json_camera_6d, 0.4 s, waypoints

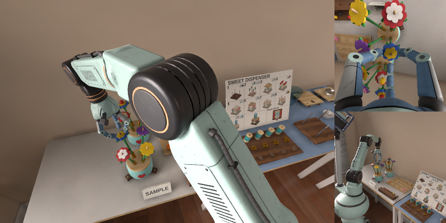R -186 71 603, 23 76 60, -95 6 30, 39, tips 0 -29 147, 23 13 146, -23 13 146. Base. Head -16 46. Camera 1533, 0 -70 -72
{"arm": {"position": [-0.186, 0.071, 0.603], "rotation": [-0.195, 0.645, -0.739, -0.953, 0.055, 0.299], "gripper": 0.039, "thumb": [0.000, -0.029, 0.147], "index": [0.023, 0.013, 0.146], "middle": [-0.023, 0.013, 0.146]}, "base": [0.000, 0.000, 0.000], "head": [-0.282, 0.799]}

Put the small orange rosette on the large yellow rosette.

{"arm": {"position": [-0.127, 0.044, 0.584], "rotation": [-0.192, 0.658, -0.728, -0.960, 0.028, 0.279], "gripper": 0.048, "thumb": [0.000, -0.032, 0.146], "index": [0.028, 0.016, 0.146], "middle": [-0.028, 0.016, 0.146]}, "base": [0.000, 0.000, 0.000], "head": [-0.282, 0.797]}
